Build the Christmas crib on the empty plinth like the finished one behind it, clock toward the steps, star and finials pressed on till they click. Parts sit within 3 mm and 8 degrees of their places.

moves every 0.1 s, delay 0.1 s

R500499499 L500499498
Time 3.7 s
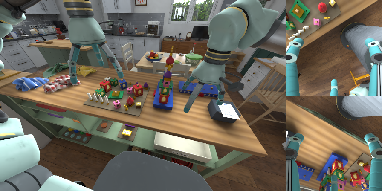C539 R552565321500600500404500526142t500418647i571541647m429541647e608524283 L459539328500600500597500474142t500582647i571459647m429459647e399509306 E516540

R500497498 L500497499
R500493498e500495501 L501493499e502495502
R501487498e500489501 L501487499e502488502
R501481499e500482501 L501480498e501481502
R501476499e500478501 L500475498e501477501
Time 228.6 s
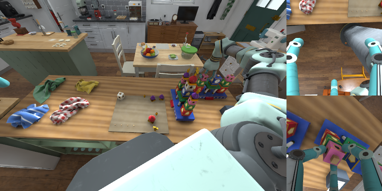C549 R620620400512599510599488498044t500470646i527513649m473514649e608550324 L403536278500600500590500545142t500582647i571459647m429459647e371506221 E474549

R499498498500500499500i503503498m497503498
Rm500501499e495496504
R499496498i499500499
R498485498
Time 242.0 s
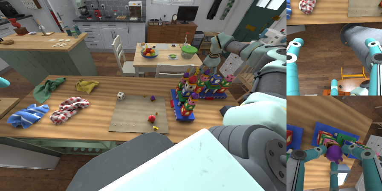C549 R618609400528594517594476477039t500471646i525513646m477513646e612546320 L403536278500600500590500545142t500582647i571459647m429459647e371506221 E474549

Ri503503500
Ri502502501
hold
R499496498
R498487497
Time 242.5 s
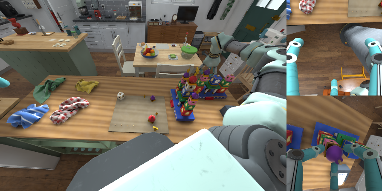C549 R618609400528594517594476477049t500467646i529516646m471516646e612546320 L403536278500600500590500545142t500582647i571459647m429459647e371506221 E474549

R495474497
R487460497
R479451496500498500500
R470448495500495501500
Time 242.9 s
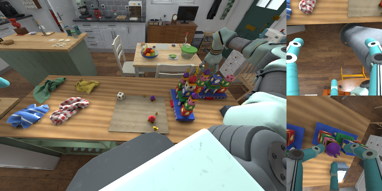C549 R617602400528594517594476477050t500467646i529516647m471517646e612544319 L403536278500600500590500545142t500582647i571459647m429459647e371506221 E474549

R465449494499493502500
R460451493499491502500
R458454493499491502500
R454458493499490502500
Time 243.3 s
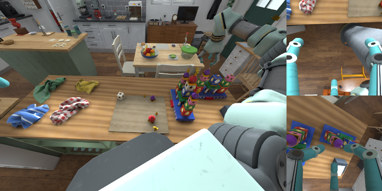C549 R604584398524595519596478485050t500467646i529516647m471517646e610536320 L403536278500600500590500545142t500582647i571459647m429459647e371506221 E474549

R452462492499490502500
R447468492499490502500
R444475492499491502500
R441489491498491502500
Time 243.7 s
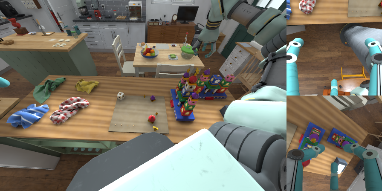C549 R589571396520596521598480497050t500467646i529516647m471517646e606529321 L403536278500600500590500545142t500582647i571459647m429459647e371506221 E474549

R442502491498491502500e480491513
R444516492498490503500
R447526493499490503500
R451534493499490503500
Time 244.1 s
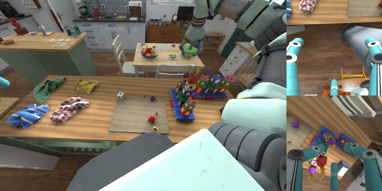C549 R565569393515597521598483510050t500467646i529516647m471517646e599525326 L403536278500600500590500545142t500582647i571459647m429459647e372506222 E474549

R454538493499490502500
R457542493498490502500
R459543493498490502500
R460544493498491503500
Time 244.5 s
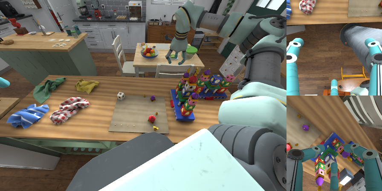C549 R547583391510597521596485523050t500467646i529516647m471517646e594530331 L403536278500600500590500545142t500582647i571459647m429459647e372506221 E474549

R460544494499491503500
R459545494499490502500
R459545494499490502500
R460544494498490502500
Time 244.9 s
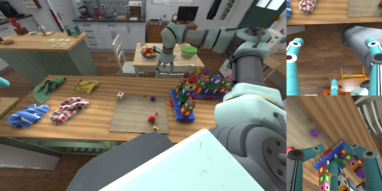C549 R532601389505598519593488535050t500467646i529516647m471517646e587537337 L403536278500600500590500545142t500582647i571459647m429459647e372506221 E474549

R460544494498490502500
R460545494498490502500
R462546494499490502500
R465545495499491502500
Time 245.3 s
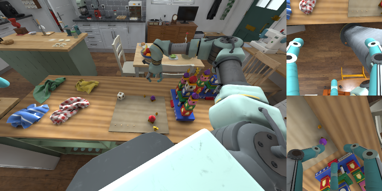C549 R519616387501598517588491546050t500467646i529516647m471517646e577546343 L403536278500600500590500545142t500582647i571459647m429459647e372506221 E474549

R469543496498491502500
R475539496498491502500
R482535497499491501500
R489529497
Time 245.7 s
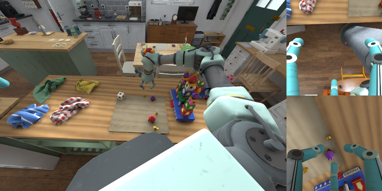C549 R504635386497599514582494557050t500467646i529516647m471517646e566556346 L403536278500600500590500545142t500582647i571459647m429459647e372506221 E474549

R494523498
R498513498500500501500
hold
hold
